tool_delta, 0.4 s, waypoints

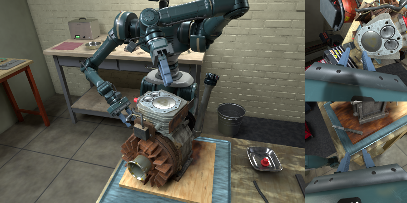R -132 633 860, 60 68 -42, -58 1 -81, 38. L 35 306 626, 25 79 -57, -7 60 80, 36. Base. Camera 697, -2 52 86, 100 5 0

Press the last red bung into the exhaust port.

R500500500 L431445574483520471500 B500500500
